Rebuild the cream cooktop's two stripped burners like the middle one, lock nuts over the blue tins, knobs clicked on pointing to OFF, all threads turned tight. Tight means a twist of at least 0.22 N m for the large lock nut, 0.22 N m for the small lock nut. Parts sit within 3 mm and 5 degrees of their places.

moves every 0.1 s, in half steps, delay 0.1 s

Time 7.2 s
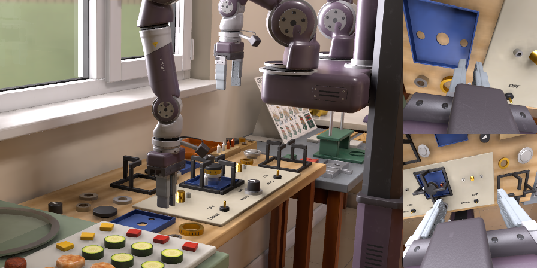C511 R524563724500600500548500588094e557446708 L483619611500600500548500588017e480492611

hold
L500506500
L499522498
L498532499
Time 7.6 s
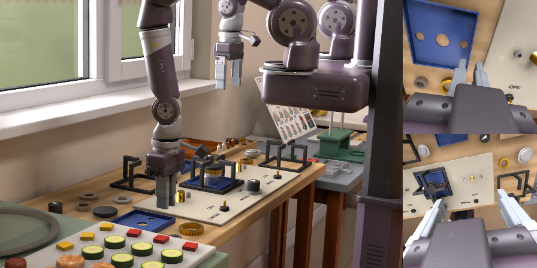C511 R524563724500600500548500588094e557446708 L482621611500600500548500588017e480493611

L499534498
L502526499
hold
L502500499
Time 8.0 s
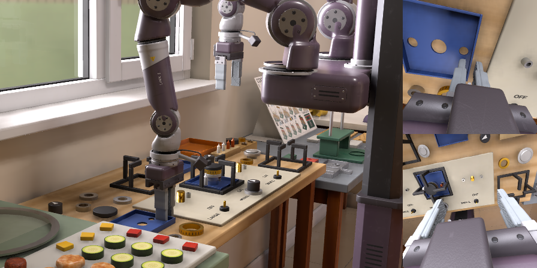C511 R524563724500600501548500588094e557446708 L482627611500600500548500588017e479500611

hold
hold
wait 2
L502496501
hold
